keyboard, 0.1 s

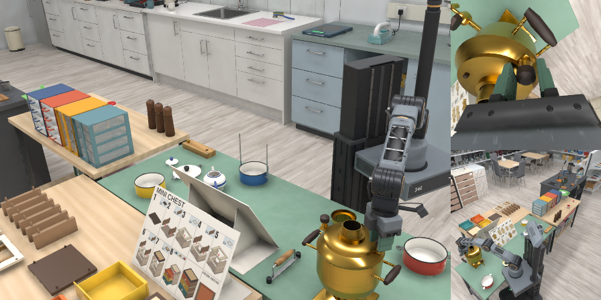R 379 813 1006, 0 100 0, 20 0 -98, 34. Base. Camera 1816, -3 45 89, 100 6 0

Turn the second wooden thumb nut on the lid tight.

> q12 x15
